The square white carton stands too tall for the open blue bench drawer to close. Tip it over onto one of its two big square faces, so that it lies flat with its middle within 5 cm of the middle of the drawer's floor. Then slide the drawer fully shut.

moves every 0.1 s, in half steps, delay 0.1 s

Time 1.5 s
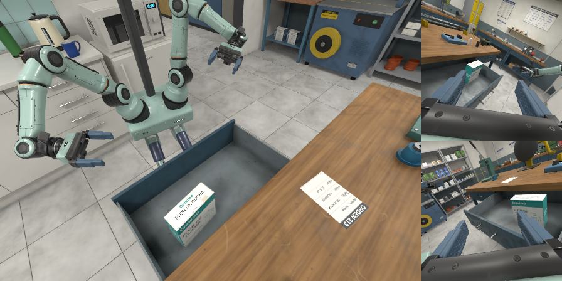C547 R410615357599511502501515401094e356565416 L507588435462509408409476535094e466550513

hold
R500496500 L500496500
R500486500e501486498 L500486500e503488510
R500470500e501470498 L500470500e504474514
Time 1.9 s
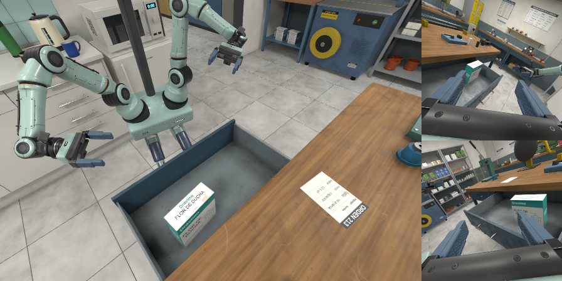C547 R410615357599511502501515401094e356565416 L507588435462509408409475535094e466550513

R501454498e503454500 L501454498e505460517
R502444497e503448502 L501444498e502456514
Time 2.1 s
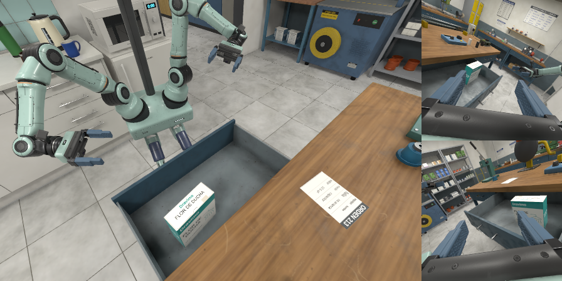C547 R410613357599511502501515401094e357563416 L507586435462509408409476535094e467548514

R501438498e503444502 L501438498e499456514
R500442500e503446500 L500444500e500454510
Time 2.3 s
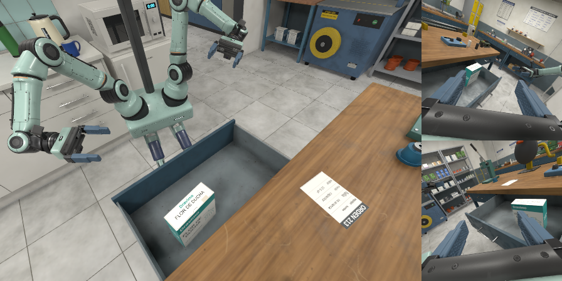C547 R410608357599511502501515401094e357558416 L507581435462509408409476535094e467544516

R501448498e502446497 L501448498e502454504
R501452498e502446494 L500452497e502452501
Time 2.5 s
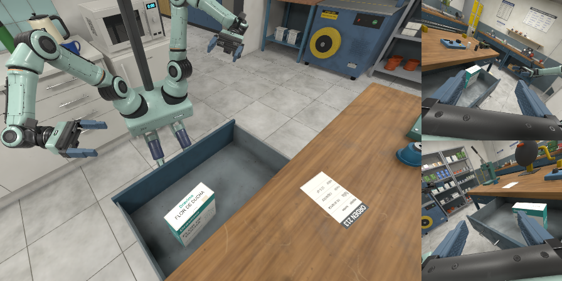C547 R410602357599511502501515401094e357553417 L508575435462509408409476535094e467540517

R500450497498500499500e502444494 L500450497498500499500e502452501
R500450497e503444492 L501452498e502452501
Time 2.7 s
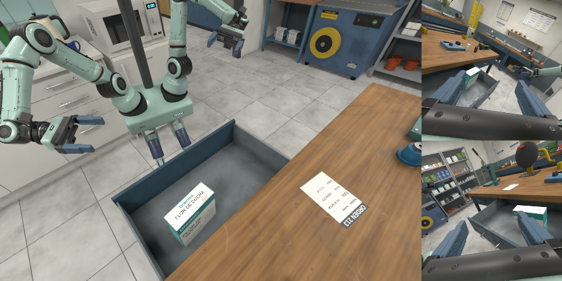C547 R410597356599511502501515401094e357548416 L508570435462509408409476535094e467536517

R501452498e505444491 L501452498e502452501
R501454498e505442491 L501454498e502452501
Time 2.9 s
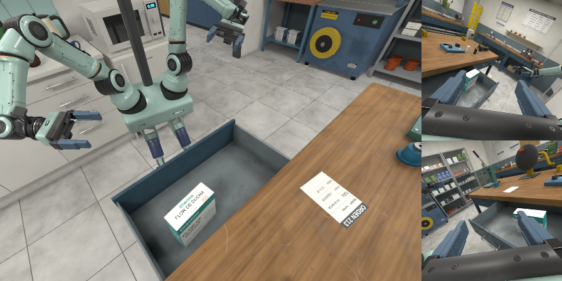C547 R410593356599511502501515401094e358542415 L508567435462509408409476535094e467531517

R500456500e504440488 L500454500e500454500
R500462500e504442485 L500462500e501456498
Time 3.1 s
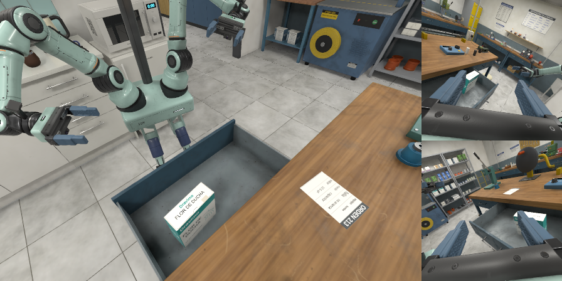C547 R410588356599511502501515401094e358537415 L508561435462508408409476535094e467527517

R499476504502500501500e504448483 L499474502502500501500e501462496
R498490506 L498490503e500478500
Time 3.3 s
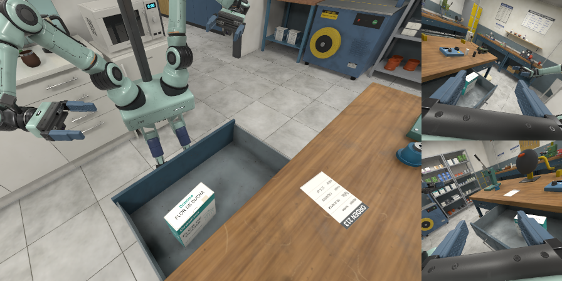C547 R410583356599510502501514401094e358531414 L508557435463508408409476535094e467523517

R496500505
R496504505
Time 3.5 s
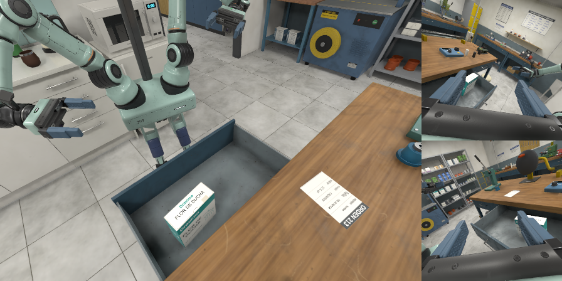C547 R410582356599511502500515401094e359527412 L508555435463509408409476534094e467520517

hold
hold
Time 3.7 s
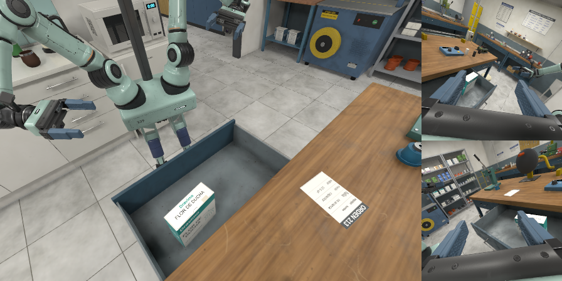C547 R410583357599511502500516401094e359527412 L507556435462509408409475534094e467520517

hold
L498518468505502497500
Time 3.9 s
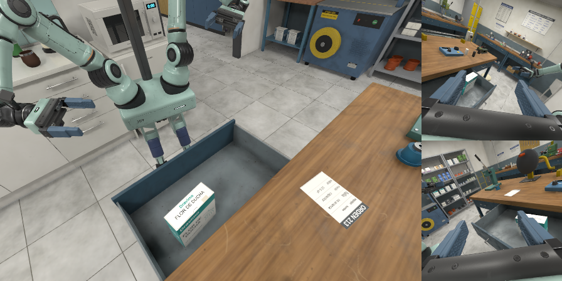C547 R409583358599511502500515401094e359528412 L507556436462509408409476535094e467520517

L489538443508506493500
L482554417510508490500
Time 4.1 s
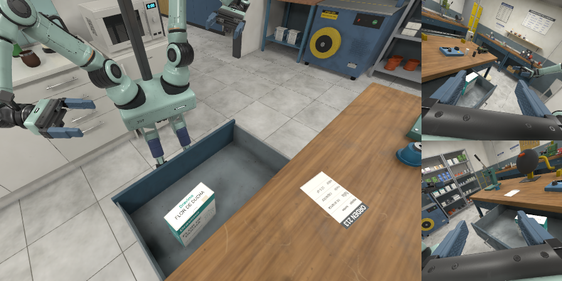C547 R410583357599511502501515401094e359527412 L507556434462510408409476534094e467520517

L482562401510508487500
L482566394513508487500
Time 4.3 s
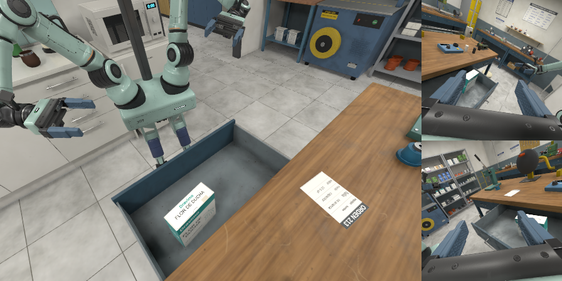C547 R409583357599511502501515401094e359528412 L506561427460514409410477536094e472519514

L480568394514508486500
L480566397514508486500
